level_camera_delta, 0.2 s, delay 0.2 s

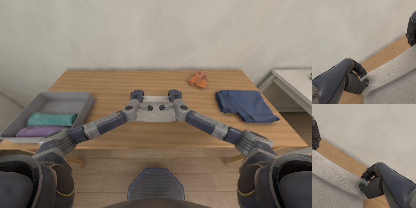R 100 561 504, -11 83 55, 1 -55 83, 6, tips 16 39 122, 21 61 126, 4 59 126, -12 55 122, -28 56 109. L -99 561 502, 10 83 55, 1 55 -83, 6, tips 17 -40 122, 21 -62 125, 4 -62 125, -13 -57 122, -28 -59 109. Base. Head 0 52. Camera 1423, 0 79 62, 100 0 0

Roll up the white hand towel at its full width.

R500514469501500500494t501512496i499489497m500494498r500499500l500500500 L500514471501500500494t499491497i500509497m500505498r500500500l500500500 B500500500 E501500
